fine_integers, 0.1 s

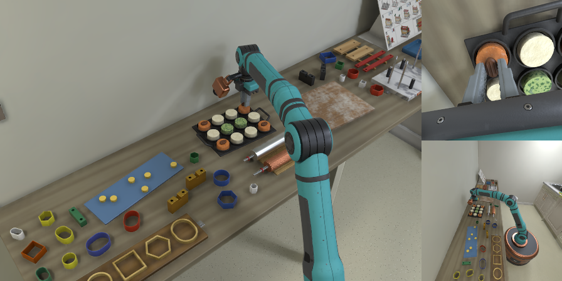R 662 -635 56, 0 0 -100, -88 47 0, 18. Camera 79 742 1181, 35 -65 -67, -88 -48 0
66151,-63512,5565,-16134,26934,-14,1835

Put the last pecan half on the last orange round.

66123,-63418,4404,-16131,26937,-6,1738
